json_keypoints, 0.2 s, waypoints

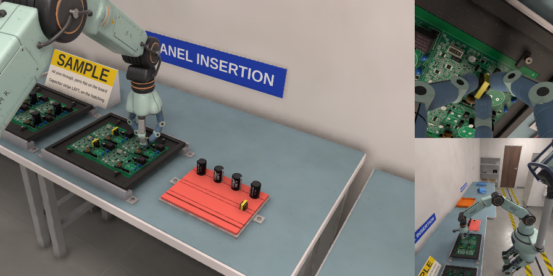R 582 106 54, 0 -2 -100, 0 -100 2, 14, tips 0 -15 146, 13 7 147, -14 7 147. Base. Camera -161 -539 682, 72 44 -54, 54 -84 4
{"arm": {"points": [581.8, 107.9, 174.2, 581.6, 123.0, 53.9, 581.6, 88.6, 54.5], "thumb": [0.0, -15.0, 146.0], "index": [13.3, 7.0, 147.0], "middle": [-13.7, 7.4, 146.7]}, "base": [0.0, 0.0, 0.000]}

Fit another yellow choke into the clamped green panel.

{"arm": {"points": [581.8, 108.0, 170.2, 581.6, 115.9, 50.0, 581.6, 95.9, 50.3], "thumb": [0.0, -10.1, 143.6], "index": [3.3, 2.6, 141.9], "middle": [-4.4, 2.9, 142.4]}, "base": [0.1, 0.4, 0.000]}
